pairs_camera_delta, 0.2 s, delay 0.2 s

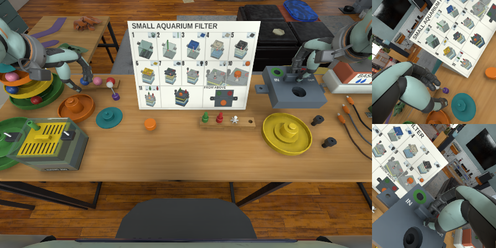R 277 -122 424, 0 53 85, -2 -85 53, 7, tips 12 29 104, 19 49 105, 6 49 105. L -266 -105 438, 0 54 84, -29 80 -52, 24, tips 13 -21 105, 20 -58 105, 5 -58 105. Base. Head 0 54. Camera 543, 0 -54 -84

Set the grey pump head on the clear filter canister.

R: position x=-3 y=+5 z=-3 rotation rx=-0.3 ry=-0.1 rz=+0.0 grip=-7 thumb thumb_x=+1 thumb_y=+17 thumb_z=-7 index index_x=-1 index_y=-8 index_z=-3 middle middle_x=-1 middle_y=-8 middle_z=-4 | L: position x=+0 y=+0 z=+0 thumb thumb_x=+0 thumb_y=+0 thumb_z=+0 index index_x=+0 index_y=+0 index_z=+0 middle middle_x=+0 middle_y=+0 middle_z=+0 | base forward=+0 left=+0 turn_left=+0.0 | head pan=-0.1 tilt=-0.1
